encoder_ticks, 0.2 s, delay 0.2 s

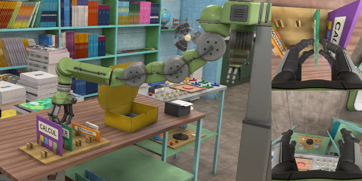R joints 72 65 -9 49 131 134 -31, 276 -784 163, 0 0 -100, 0 100 0, 126, tips 18 -74 147, 18 74 147, -18 74 147, -18 -74 147. L joints 24 51 16 31 136 114 17, 642 476 117, 2 13 -99, 18 97 13, 12, tips 18 14 147, 18 -14 147, -18 -15 147, -18 15 146. Torso joints 715. Base. Camera -445 1568 675, 52 -82 -25, -84 -55 4
2864,2790,1951,2603,3534,3570,1693,126,18,-74,147,18,74,147,-18,74,147,-18,-74,147,2322,2628,2227,2402,3596,3351,2240,12,18,14,147,18,-14,147,-18,-15,147,-18,15,146,715,0,0,2048

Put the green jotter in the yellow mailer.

2864,2790,1951,2603,3533,3570,1693,126,18,-74,147,18,74,147,-18,74,147,-18,-74,147,2322,2626,2227,2404,3597,3349,2240,0,18,5,147,18,-6,147,-18,-6,147,-18,6,147,715,0,0,2048
